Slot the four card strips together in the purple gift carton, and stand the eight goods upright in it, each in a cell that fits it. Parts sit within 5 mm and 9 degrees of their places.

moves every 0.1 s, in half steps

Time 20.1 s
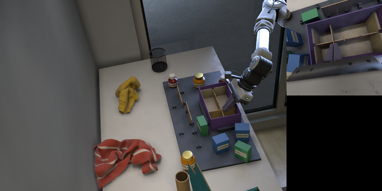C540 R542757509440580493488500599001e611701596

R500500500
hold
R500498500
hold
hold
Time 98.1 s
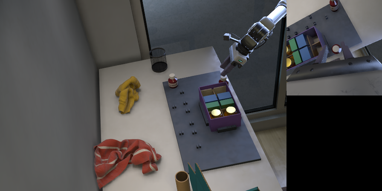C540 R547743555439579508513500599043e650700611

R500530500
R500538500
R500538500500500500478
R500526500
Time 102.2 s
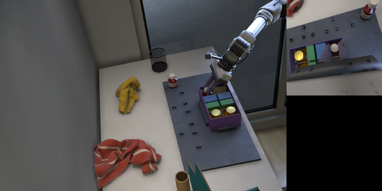C540 R526749533439579493489500599025e624702604

R500518500
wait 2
R500500500
hold
R500500500500500500510
R500500500500500500505
hold
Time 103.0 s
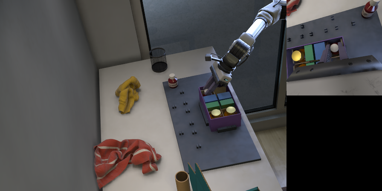C540 R526751533439579493489500599025e624704604

hold
hold
hold
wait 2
R502488501
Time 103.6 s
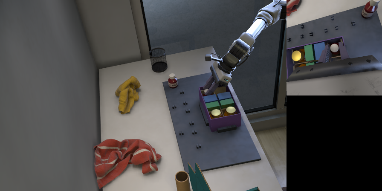C540 R526751533439579493489500599030e624704604

R499474502
R493456508
R481444517501504503512
R460458539500508504500
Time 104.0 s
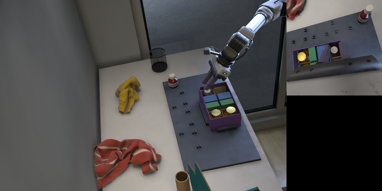C540 R524742535438579494491500600030e624699603

R439478560500510504500e497494498
R429492570500512504500e490498494
R428496572499514506500
R428498572499514506500
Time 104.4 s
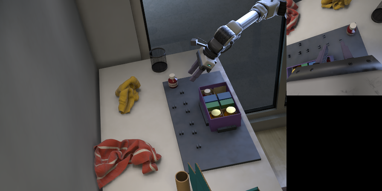C540 R510739550436576499499501600042e622699603

R428500572502512505500
R430502568502512505500
R434506564501512507500
R449514549502510505500
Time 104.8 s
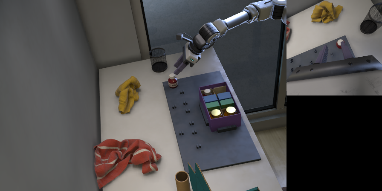C540 R495740565433574505508500600042e617702600

R466518531501508503500
R482514515
R493510508
hold
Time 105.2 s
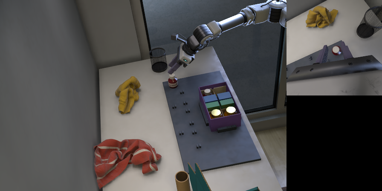C540 R491743570432573508512500599042e614704599

hold
hold
hold
hold
R500514500
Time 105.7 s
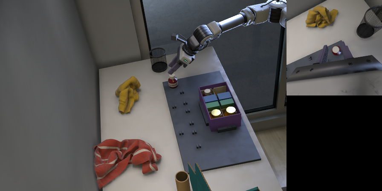C540 R491743570432573508512500599042e614704599

R500530500
R500540500
R500538500500500500480
R500526500
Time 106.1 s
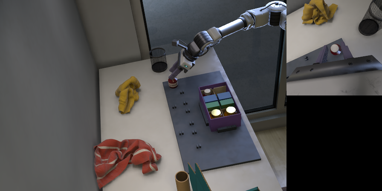C540 R491751570432573508512500599042e614708599

R500510500
hold
hold
hold
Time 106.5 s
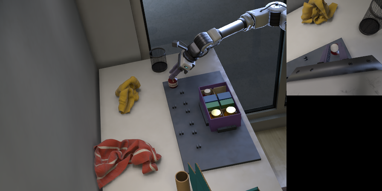C540 R491752570432573508512500599024e614709599

hold
hold
R500500500500500500496
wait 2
R500486500
R501470498
R507446495500498500500
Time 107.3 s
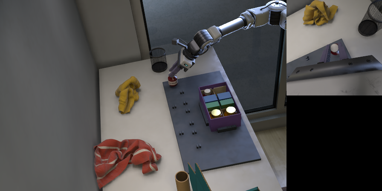C540 R491747569432573508512500599024e614707599

R518426489499494502500
R539422476500492500500
R558432462500490500500
R571448451500490500500
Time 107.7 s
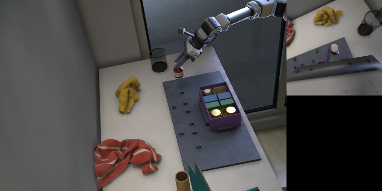C540 R500732563431573504505500600024e620699601

R579466446500490500500
R584480444501490498500e545478518
R585488442501490498500e542478515
R588494442500490500500
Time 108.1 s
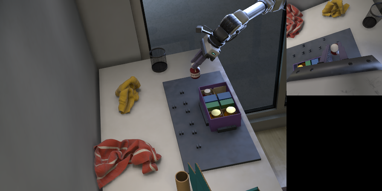C540 R518727550431573499498499600024e629694605

R588500442498490499500
R585504442498490499500
R579508446500492500500
R563512457500492500500
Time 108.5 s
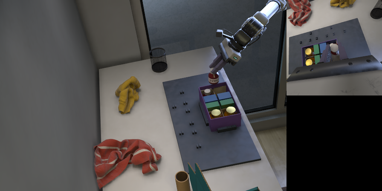C540 R536728538431572495491499600024e637693607

R544514470
R524514481
R509512492499498497500
hold
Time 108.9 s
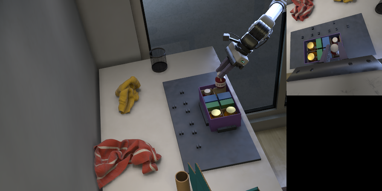C540 R540730535432573493489500599024e639694608

R500502500500500500500
hold
hold
hold
R502504501497498501500
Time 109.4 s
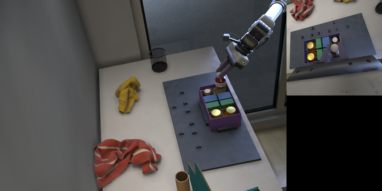C540 R540730535432573493489500599024e639695608

R502508501497496501500
R500512500497496501500
R500514500
R502522501
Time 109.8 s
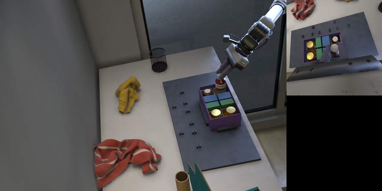C540 R541733535432572490487502599024e640697609

R502526501
R502530501
R500532500
R501538498
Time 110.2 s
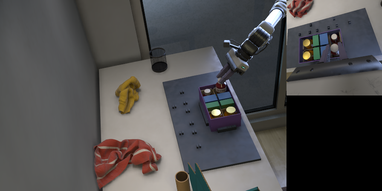C540 R541739535432572490487502599024e640701609

R501542498
R500540500e501520503
R500536500e498514499
R500528500
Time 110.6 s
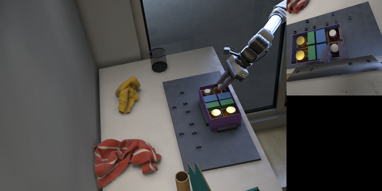C540 R541748535432572490487502599024e640706610

R500518500
hold
hold
hold
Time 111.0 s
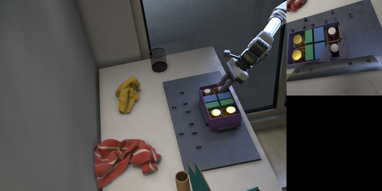C540 R541751535432572490487502599024e640707610

R500502500498500499510
R500502500498500499506
hold
hold
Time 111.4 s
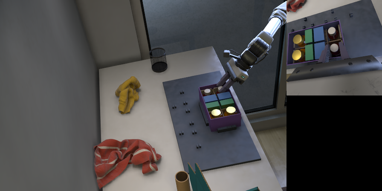C540 R541751535432572490487502599030e640708610

hold
hold
R500486500
R500470500
R502444501
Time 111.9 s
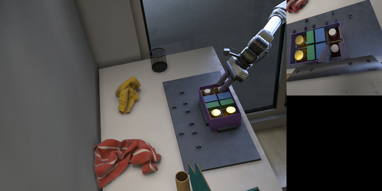C540 R541749535432572489487502599030e640706610

R506422501502500501540
R517412498502500501540
R527414497500500500540
R536442497500500500540
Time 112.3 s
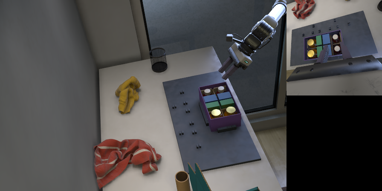C540 R544730535432572490487502599045e643696609

R541476496500500500540
R530496496500500500540
R514504499500500500539
R504504500
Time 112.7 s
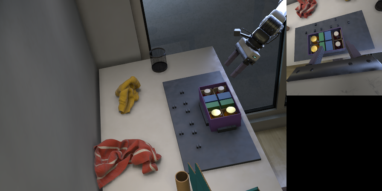C540 R551727534431572490487502599075e648694610

hold
hold
hold
hold
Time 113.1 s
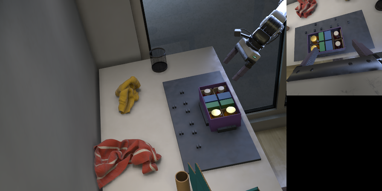C540 R551727534431572490487502599109e648695610

hold
hold
hold
hold
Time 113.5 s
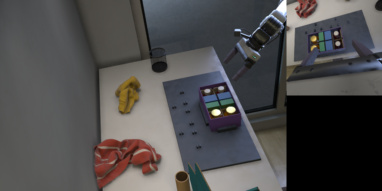C540 R551727534432572490487502599109e648695610

hold
hold
hold
hold
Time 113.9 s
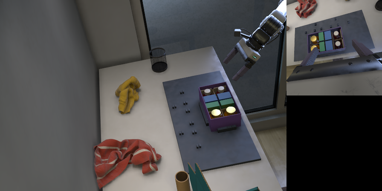C540 R551727534431572490487502599109e648695610

done
